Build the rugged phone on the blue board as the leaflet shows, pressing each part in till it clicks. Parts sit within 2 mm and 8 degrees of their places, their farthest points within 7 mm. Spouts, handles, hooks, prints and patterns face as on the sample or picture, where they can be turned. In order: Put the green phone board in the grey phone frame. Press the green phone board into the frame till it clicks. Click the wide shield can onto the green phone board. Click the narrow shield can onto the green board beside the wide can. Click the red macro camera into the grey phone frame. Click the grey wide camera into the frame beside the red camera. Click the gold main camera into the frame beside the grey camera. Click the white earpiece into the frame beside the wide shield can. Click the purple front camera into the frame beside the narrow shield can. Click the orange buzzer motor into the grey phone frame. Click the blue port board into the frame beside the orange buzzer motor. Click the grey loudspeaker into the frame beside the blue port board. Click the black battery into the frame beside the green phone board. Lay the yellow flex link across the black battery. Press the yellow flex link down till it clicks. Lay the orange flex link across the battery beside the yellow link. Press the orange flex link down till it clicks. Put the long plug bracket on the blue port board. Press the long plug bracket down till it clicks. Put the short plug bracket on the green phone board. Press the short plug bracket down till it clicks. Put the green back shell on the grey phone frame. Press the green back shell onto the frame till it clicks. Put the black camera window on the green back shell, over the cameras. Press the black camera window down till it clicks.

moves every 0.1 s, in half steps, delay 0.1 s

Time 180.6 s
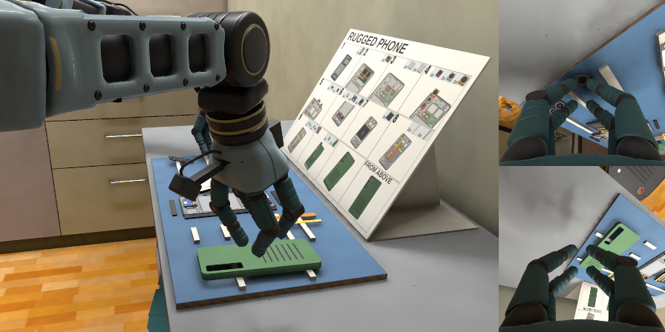C522 R500568368519597518431500572011t519486631i519514631m481514631r481486631e442509298 L478588497489596476591500460012t519514631i519486631m481486631r481514631e413525538

Lt500496500i500506500m500505500r500494500
hold
Lt500495500r500494499
Lt500495500i500507499m500505500r500494499
Lt500500499i500508499m500505500r500495500
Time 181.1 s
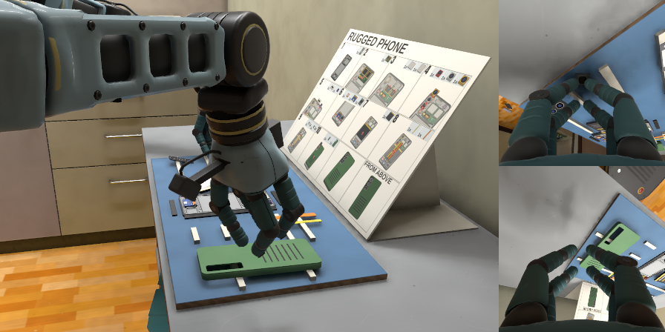C522 R500568368519597518431500572011t519486631i519514631m481514631r481486631e442509298 L478588497490596476591500460007t519511631i519488632m481490631r481509631e413525538

Lt500501499m500505500
Lt500494497i500508496m500505497r500495497
Lt500489496i500514492m500511493r500488493
Lt500485494i500518489m500516490r500483490
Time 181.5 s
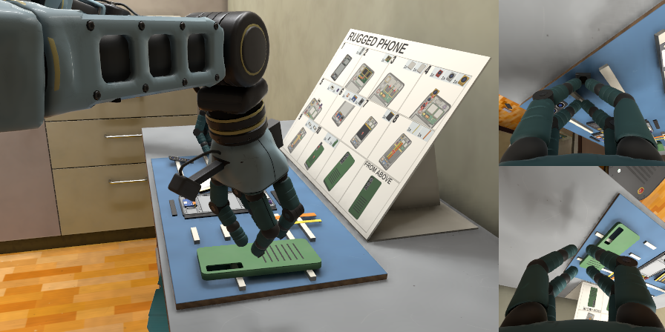C522 R500568368519597518431500572011t519486631i519514631m481514631r481486631e442509298 L478588498490597476592500460004t519512631i519492632m481493631r481506632e413525538

L500502500i500519490
Lm500515492r500485492
hold
hold
hold
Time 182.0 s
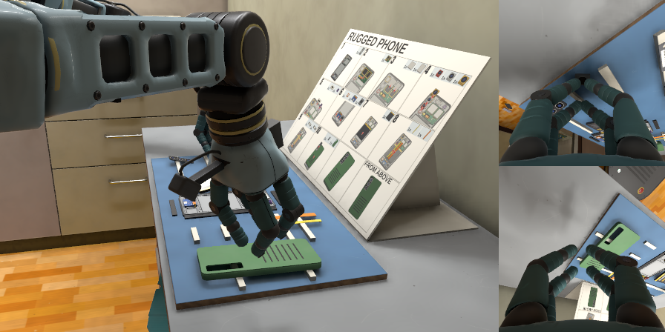C522 R500568368519597518431500572011t519486631i519514631m481514631r481486631e442509298 L478588497490597476591500460004t519511631i519491631m481494630r481505630e413525538

L498490499
L498478499
L497464497500498500500t500488495i500517492m500512494r500488493
L497456491t500492497i500512495m500507497r500493496
L496462474500492500500t500493498i500510496m500505498r500495498
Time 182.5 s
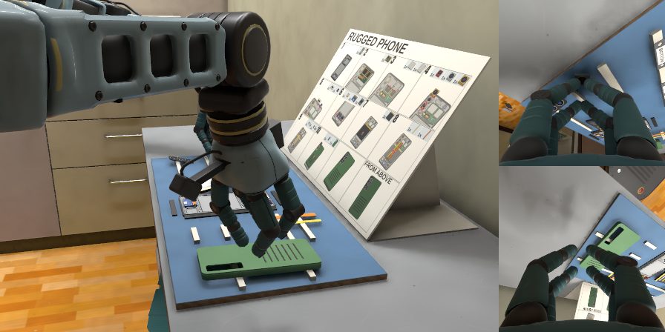C522 R500568368519597518431500572011t519486631i519514631m481514631r481486631e442509298 L478586497490597476592500460004t519511631i519490632m481494630r481505630e413524538

L495474455500488500500
L492486426500480500500
L491494403500474500500r500494497
L488498379500468500500
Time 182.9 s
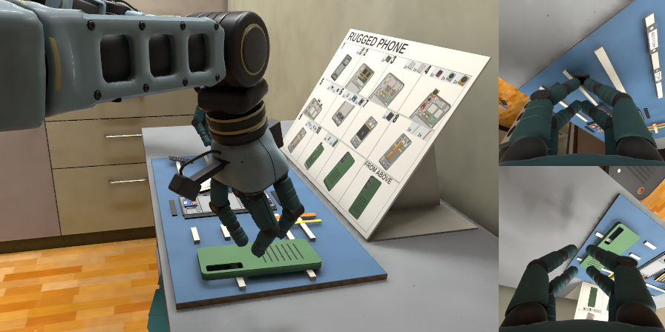C522 R500568368519597518431500572011t519486631i519514631m481514631r481486631e442509298 L478581492491597476594500465004t519510631i519490632m481494630r481506631e414524538

L488500364500464500500
L486500353498462499500
L487498349498460499500e560526456
L485498348498460499500
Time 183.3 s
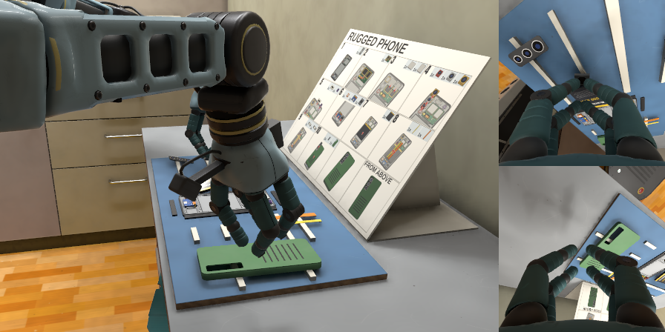C522 R500568368519597518431500572011t519486631i519514631m481514631r481486631e442509298 L477581472496597475598500483004t519510631i519490632m481494630r481506630e420527534

L486498351498460499500t500492497i500512495m500508497r500492497
L486500353498460499500t500491496i500514493m500510495r500490495
L486500359498462499500t500490495i500516492m500511494r500488494
L487506374498466499500t500489495i500518491m500513493r500487493
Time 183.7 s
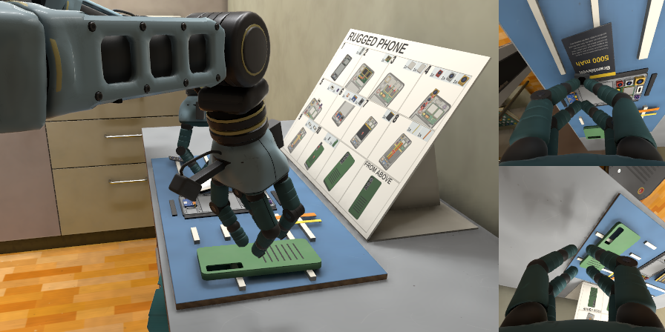C522 R500568368519597518431500572011t519486631i519514631m481514631r481486631e442509298 L475581448501597475600500504004t519510631i519490632m481494630r481506630e430532524

L489510396498472499500t500488494i500519490m500514492r500485492
L491514424498480499500t500487494i500520490m500515492
L493512448498486499500
L494508473t500489495i500518491m500512494r500487493
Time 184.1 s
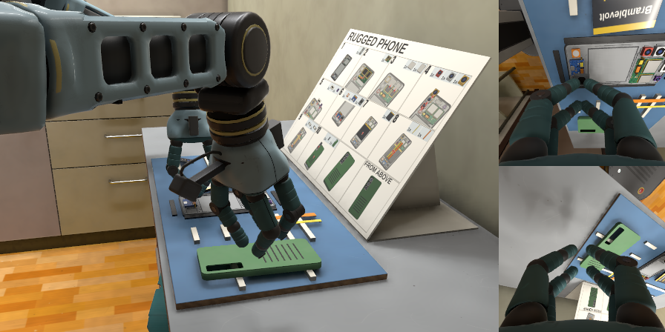C522 R500568368519597518431500572011t519486631i519514631m481514631r481486631e442509298 L474583430505597475598500521004t519510631i519490632m481494630r481505630e439536513

L495504488t500493497i500513495m500507497r500493497
Lt500494498i500511496m500505498r500494498
hold
Li500511495r500494497
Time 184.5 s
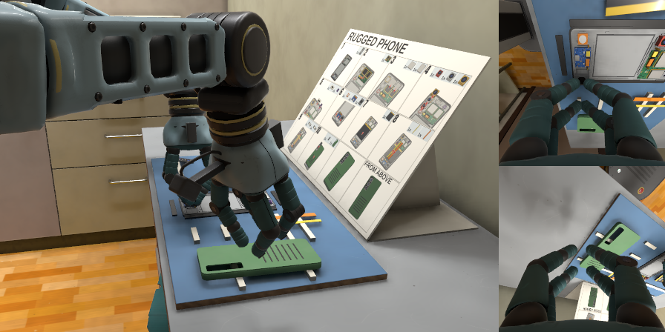C522 R500568368519597518431500572011t519486631i519514631m481514631r481486631e442509298 L473584426506597475597500524004t519510631i519490632m481494630r481506630e440538510

hold
hold
hold
hold
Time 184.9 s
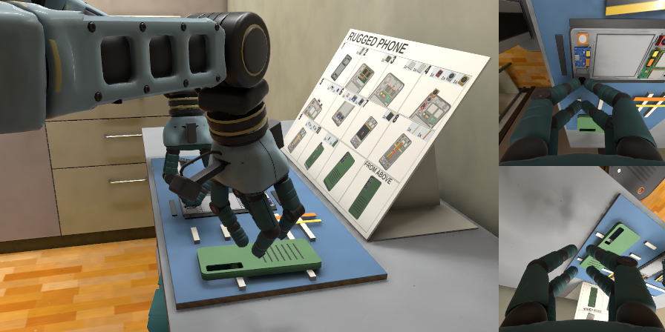C522 R500568368519597518431500572011t519486631i519514631m481514631r481486631e442509298 L473584426506597475597500524004t519510631i519490632m481494630r481506630e440538510

L497498503
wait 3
L499504502
L499510502
L499514502
L497516501
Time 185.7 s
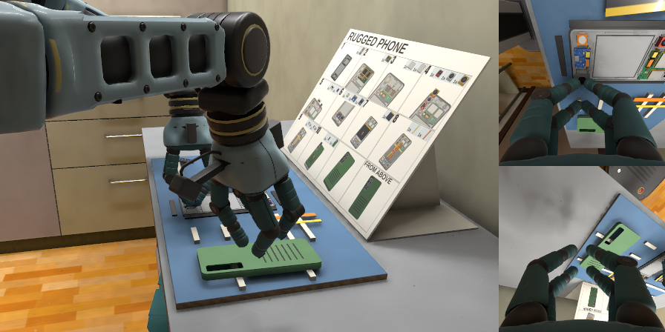C522 R500568368519597518431500572011t519486631i519514631m481514631r481486631e442509298 L473585426506597475597500524004t519510631i519490632m481494630r481506630e439538510

L497514501
L497510501
L497508501
R497498501 L497508501
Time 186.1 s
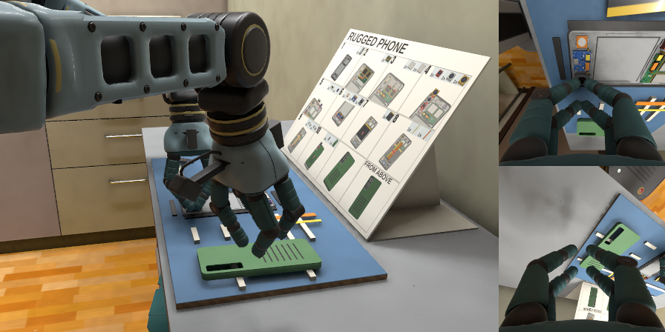C522 R500568368519597518431500572011t519486631i519514631m481514631r481486631e442509298 L473587426506597475597500524004t519510631i519490632m481494630r481506630e439539510

L497508501
L497510501t500493497i500511495m500507497r500493497
L497512501t500491496i500513494m500509496r500491496
L497516501t500490496i500515493m500510495r500489495
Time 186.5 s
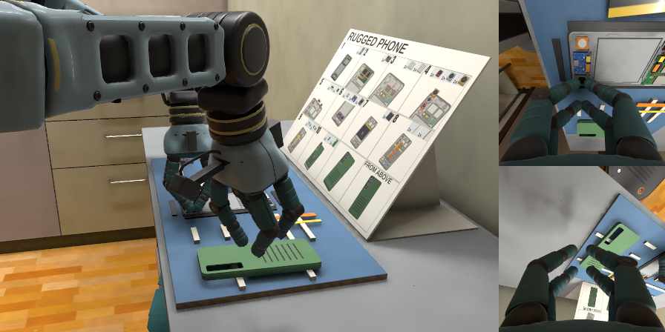C522 R500568368519597518431500572011t519486631i519514631m481514631r481486631e442509298 L473587426506597475597500524004t519510631i519490632m481494630r481506630e439539510

Lt500489495i500517492m500512494r500488494
Lt500488495i500518492m500514493r500486493
Lt500487494i500520491m500515492r500485492
hold
hold
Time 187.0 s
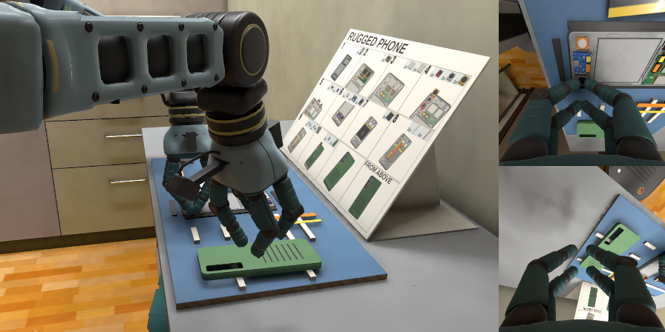C522 R500568368519597518431500572011t519486631i519514631m481514631r481486631e443509298 L473587426506597475597500524004t519510631i519490631m481494630r481505630e439539510

L499506502t500488495i500518492m500513493r500487493
L497498501t500494497i500510496m500505497r500495497
L497496501t500500499i500501499m500496500r500504500
L497494501t500503500i500497500m500493501r500508501
L497492501
L497488501i500497500
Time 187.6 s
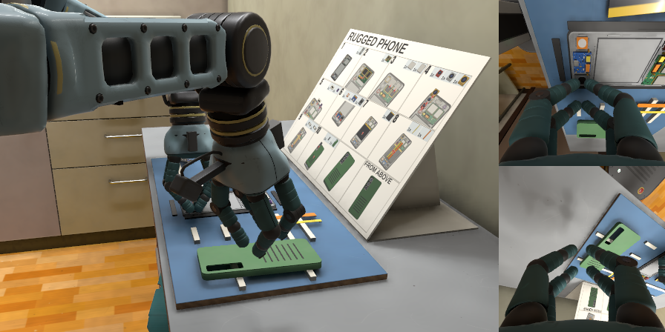C522 R500568368519597518431500572011t519486631i519514631m481514631r481486631e443510298 L474587426506597475597500524005t519511630i519489631m481491630r481509630e439539510

L497484501
L499478504t500506500i500494500m500493500r500506500
L500472515503498499500t500518500i500482500m500482500r500518500
L503468530507496498500t500520500i500480500m500480500r500520500
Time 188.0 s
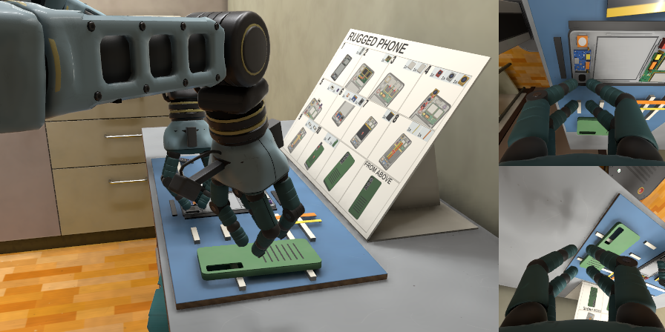C522 R500568368519597518431500572011t519486631i519514631m481514631r481486631e442509298 L473585426506597475597500524012t519514631i519486631m481486631r481514631e439538510

L505474558514494494500t500514500
L509484585521492494500
L511494604526490491500
L514498616528490492500
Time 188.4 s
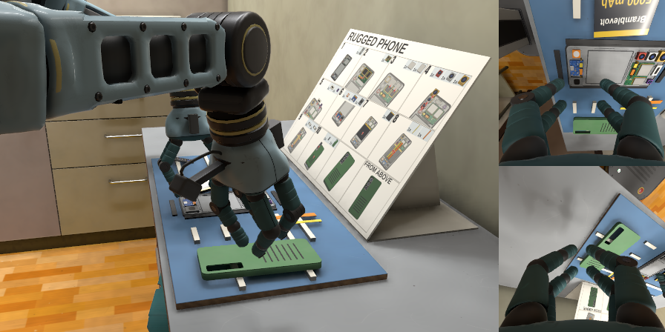C522 R500568368519597518431500572011t519486631i519514631m481514631r481486631e442509298 L475581436510598482596495527051t519534631i519467631m481467631r481533631e437534516

L513500617528488492500
L513500613528488492500
L511500592523490495500
L506500567516494495500
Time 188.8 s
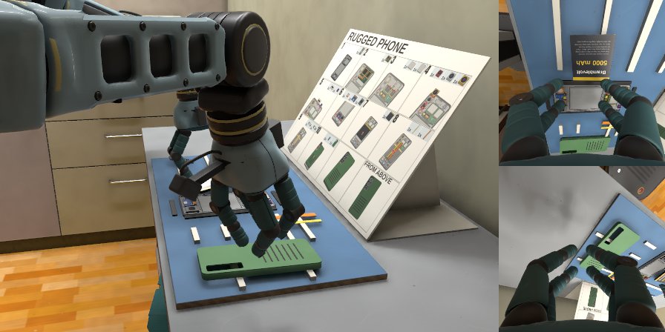C522 R500568368519597518431500572011t519486631i519514631m481514631r481486631e442509298 L477581452514599495594488531052t519534631i519466631m481466631r481534631e434531522

L504500541509496497500
hold
hold
hold
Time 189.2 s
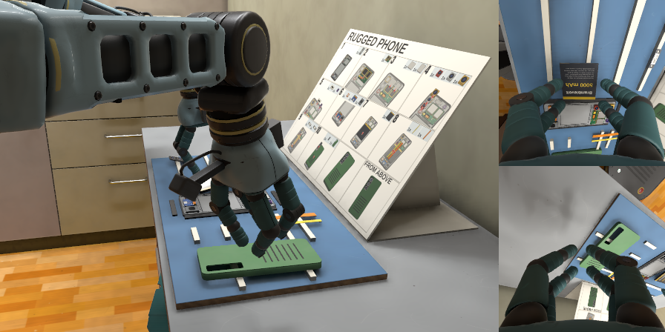C522 R500568368519597518431500572011t519486631i519514631m481514631r481486631e442509298 L478581461516599503593484533052t519534631i519466631m481466631r481534631e431529525

hold
L496510501
L496520501
L493530502
L495534503
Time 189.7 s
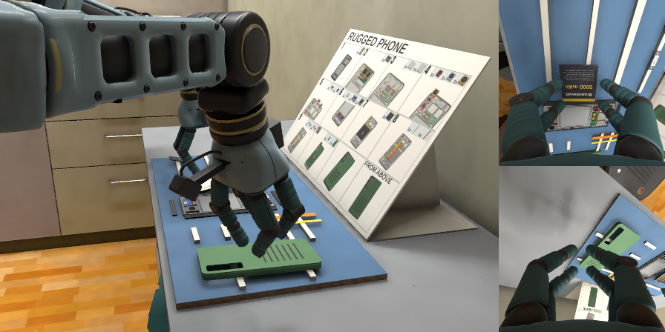C522 R500568368519597518431500572011t519486631i519514631m481514631r481486631e442509298 L478582461516599503593483533052t519534631i519466631m481466631r481534631e431530525

L495530503
L497524501
L497514501500502500500
L498510499
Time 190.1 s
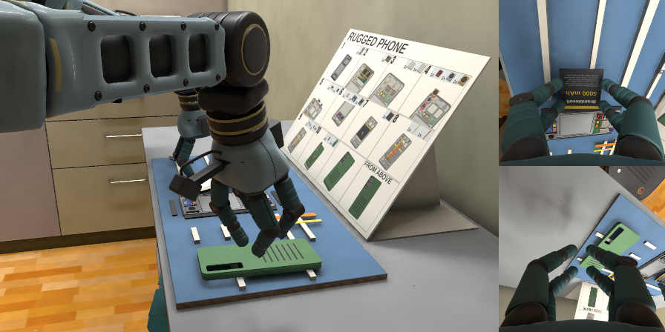C522 R500568368519597518431500572011t519486631i519514631m481514631r481486631e442509298 L478587461516599503593483533052t519534631i519466631m481466631r481534631e430532525

hold
hold
hold
Lt500495500i500505500m500505500r500495500
hold
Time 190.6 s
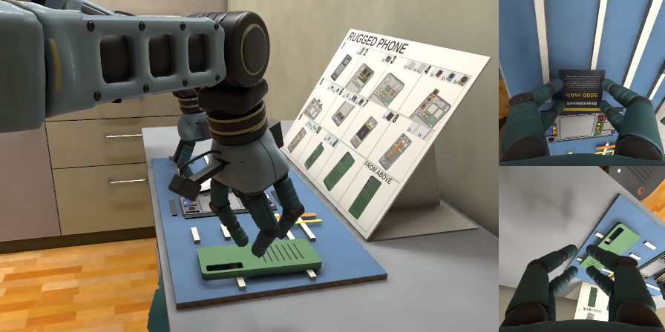C522 R500568368519597518431500572011t519486631i519514631m481514631r481486631e442509298 L478588461516599503593484532051t519533631i519467631m481467631r481534631e430532525

Lt500495500
Lt500495500i500505500m500505500r500495500
Lt500495500i500505500m500501500r500495500
Lt500499500i500501500r500499500
L497502501t500493498i500511498m500511498r500489498
Lt500486496i500521494m500522494r500479494
Lt500481494i500528491m500529491r500472490
hold
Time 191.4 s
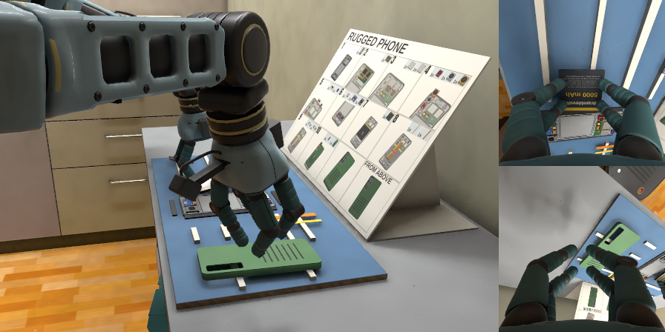C522 R500568368519597518431500572011t519486631i519514631m481514631r481486631e442509298 L478588461516599503593484532045t519530631i519469631m481469631r481530631e430532525

Lr500472491
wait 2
L497490501
L497478501
L497460501500498500500
L498450499500494500500e512476502
L501456492497482501500
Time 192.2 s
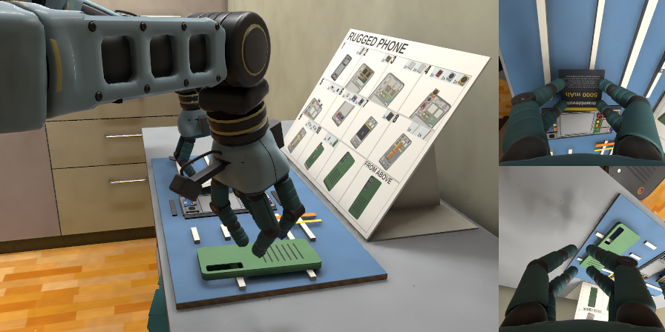C522 R500568368519597518431500572011t519486631i519514631m481514631r481486631e442509298 L478586461516599503593484532045t519530631i519469631m481469631r481530631e430531525

L504468482495464503500
L508482469490438505500
L511492457487414507500
L514496448485396508500
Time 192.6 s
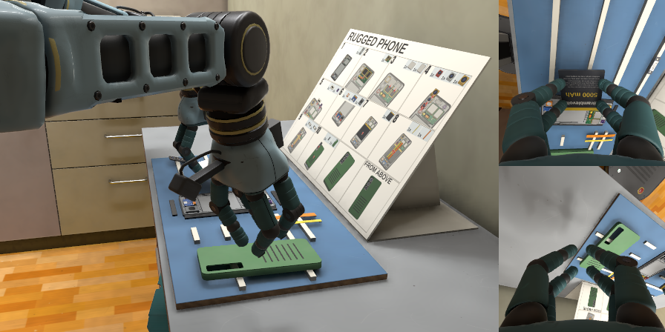C522 R500568368519597518431500572011t519486631i519514631m481514631r481486631e442509298 L479580459514599504587486547045t519530631i519469631m481469631r481530631e433529523

L514500442484386510500
L515502440486380510500
L515504440489380509500
L514512443491386510500
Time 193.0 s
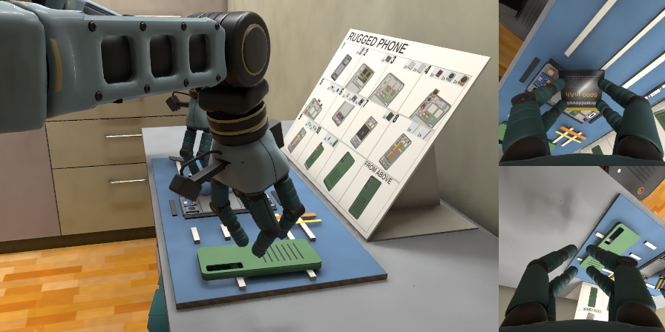C522 R500568368519597518431500572011t519486631i519514631m481514631r481486631e442509298 L481580450507600502546495588045t519530631i519469631m481469631r481530631e438534514

L512520449493396508500
L508526463496418507500
L506524475497442503500
L502516486497468501500
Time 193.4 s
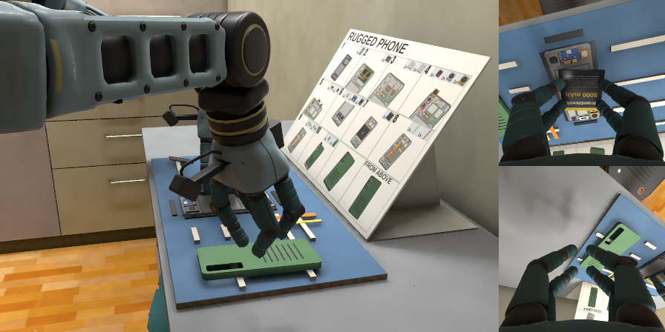C522 R500568368519597518431500572011t519486631i519514631m481514631r481486631e442509298 L483583441500600501486499599045t519530631i519469631m481469631r481530631e442540503

L500508494
L498502499500494500500
L497500501500498500500
hold
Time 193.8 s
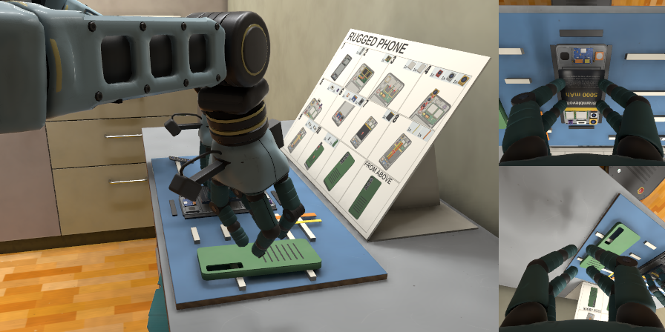C522 R500568368519597518431500572011t519486631i519514631m481514631r481486631e442509298 L484585440500600500476500597045t519530631i519469631m481469631r481530631e442541502

hold
L497504501
L496510501
L496514501
L496516501
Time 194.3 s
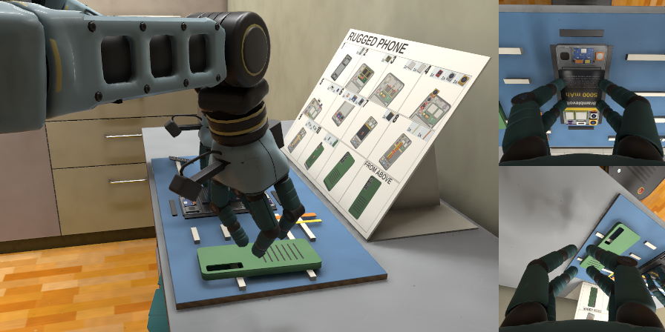C522 R500568368519597518431500572011t519486631i519514631m481514631r481486631e442509298 L484585440500600500476500597045t519530631i519469631m481469631r481530631e442541502

L497514501
L497510501
L497508501
L497506501
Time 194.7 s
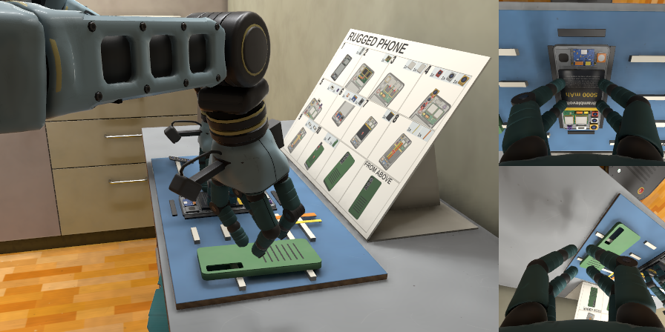C522 R500568368519597518431500572011t519486631i519514631m481514631r481486631e442509298 L484588439500600500476500597045t519530631i519469631m481469631r481530631e441542502

L497508501
L497512501
L497516501
L497522501
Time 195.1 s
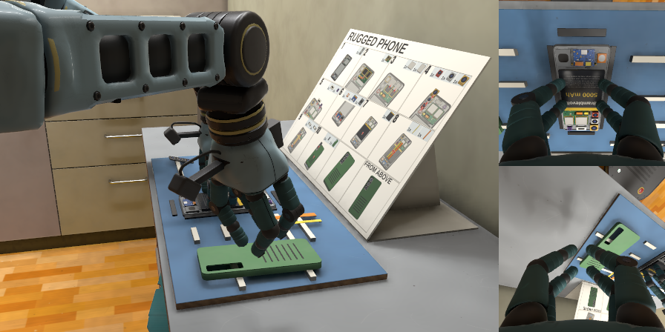C522 R500568368519597518431500572011t519486631i519514631m481514631r481486631e442509298 L484588439500600500476500597045t519530631i519469631m481469631r481530631e441542502

hold
hold
hold
Ri500501500
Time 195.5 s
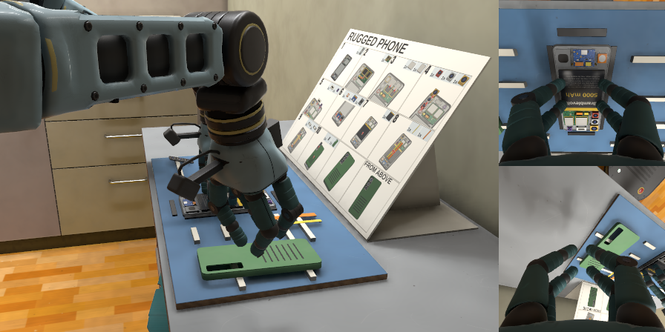C522 R500568368519597518431500572011t519486631i519514631m481514631r481486631e443509298 L484588439501600500476500597045t519530631i519469631m481469631r481530631e441542502

Rt500492502i500508502m500507502r500492502
Rt500478504i500525504m500524504r500476504
Rt500463503i500539502m500541502r500459502
Rt500461499i500540499m500543498r500457498
Rt500472497i500528497m500531496r500469496
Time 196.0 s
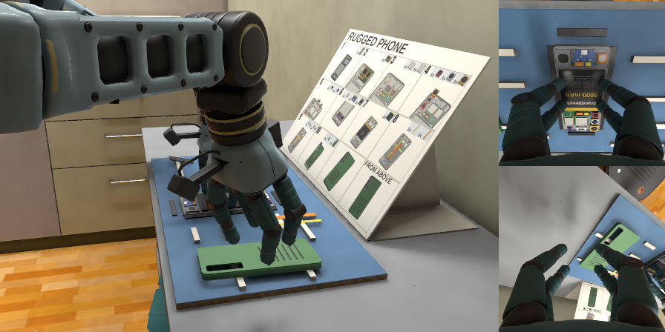C522 R500568368519597518431500572053t519465635i519534635m481534635r481466635e443510298 L484589439501600500476500597045t519530631i519469631m481469631r481530631e441542502

Rt500483496i500519496m500517496r500483496
hold
hold
Rt500505499i500495499m500495499r500505499 L497508501t500482495i500527491m500528491r500473491
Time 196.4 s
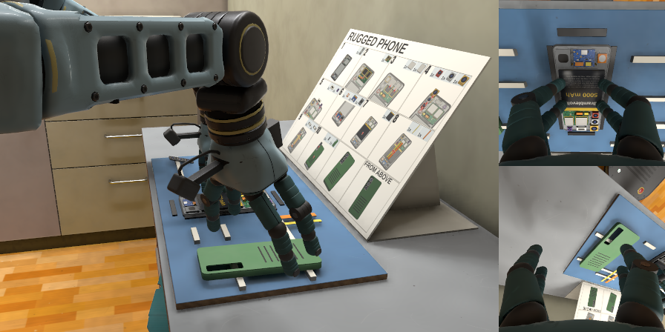C522 R500568368519596518431500572112t519435631i519564632m481565632r481436632e443510298 L484589439501600500476500597045t519530631i519469631m481469631r481530631e441542502

Rt500512500i500489500m500489500r500511500 L497500503t500487497i500521494m500521494r500479494
Rt500512500i500488500m500489500r500511500 L497496501t500496499i500508498m500508498r500493498
R499498504t500512500i500489500m500489500r500511500 L497494501t500502500i500499500m500499500r500502500
R501496511498502499500t500512499i500489500m500489500r500511500 L497492501t500503500i500497500m500497500r500503500
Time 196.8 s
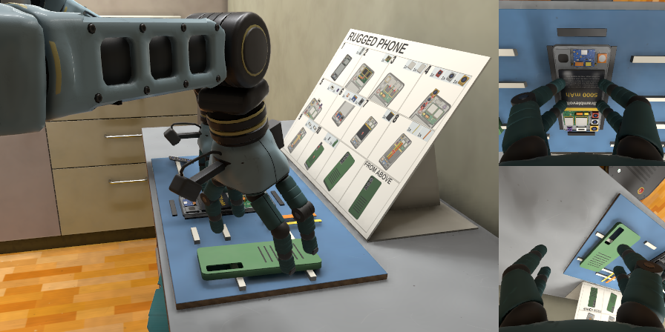C522 R500568368519597518431500572092t519446631i519554631m481555632r481445631e443510298 L484588439500600500476500597045t519530631i519469631m481469631r481530631e441542502

R505496525497506501500t500512493i500489496m500489497r500511497 L497486503t500504500r500504500
R516498549497514501500t500513487i500489491m500489492r500511491 L497478503t500502500r500503500
R527500574497522503500t500515483i500485484m500486485r500514485 L497468503t500495500i500505500m500505500r500495500
R538506600496528505500t500513486i500485483m500485483r500515483 L496448511500502500500t500495500i500505500m500505500r500495500
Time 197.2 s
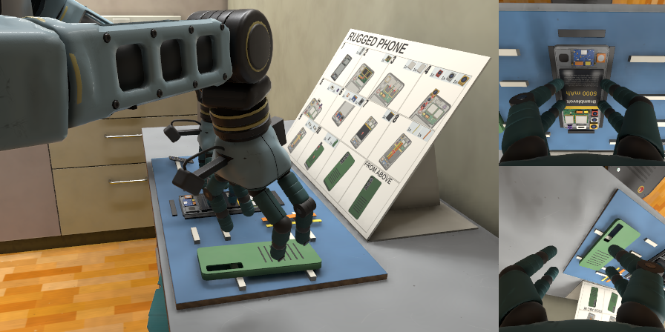C522 R502568372519597517434500575061t519463622i519541626m481541627r481459627e449518302 L484586439500600500476500597050t519533631i519467631m481467631r481533631e441541503

R545512617496532507500t500510490i500488487m500488486r500512487 L493430521500504500500t500495500i500505500m500505500r500495500
R540518613496530505500t500509495i500491491m500491490r500509490 L489418543500508500500t500496500i500505500m500505500r500495500
R534524599495526503500t500510498i500492496m500492495r500508495 L482416564500514500500t500496500i500507499m500507499r500493499e495454557
R526526584497522503500t500512499i500491497m500491497r500509497 L474432588500518500500t500498500i500503500m500502500r500497500e477448581
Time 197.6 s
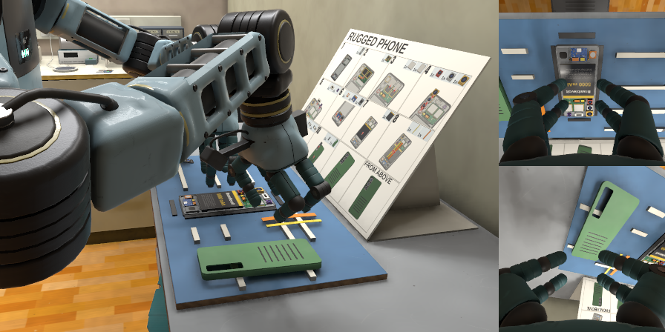C522 R508569386517598512445499584035t519476610i519527612m481527612r481473612e461531315 L483577442500600500478500597039t519527631i519472631m481472631r481528631e442539505

R525528573497520501500t500506500i500491499m500490499r500510499 L469450610500524500500t500494499i500510498m500510498r500490498e458442600
R524530570497520501500t500505500i500489499m500488499r500511499 L466472628499526502500t500500501i500499500m500499500r500501500e436444610
R524534569497520501500t500503500i500495500m500495500r500505500 L463488637499530502500t500501501e420450607
R524534569499520504500i500495500m500495500r500505500 L462496641501530503500m500496501
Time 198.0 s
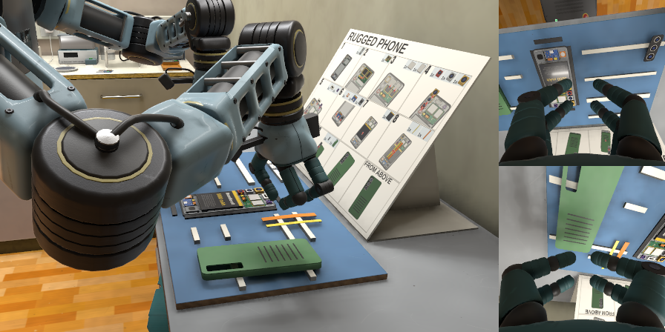C522 R513575400516598508457500590012t519487609i519515609m481515609r481485609e470538331 L479568460501600500491500600029t519524631i519478630m481478630r481522630e433528523

R524534569499520504500t500502499i500498499m500498499r500502499 L461498643501530503500t500501500
R522532562499518502500t500501500i500498500m500498500r500503500 L461498643502530501500
R520532555499516502500t500502499i500497498m500497498r500503498 L462500641502530501500
R518532550499514502500t500500501i500499500m500499500r500501500 L463500637502530501500
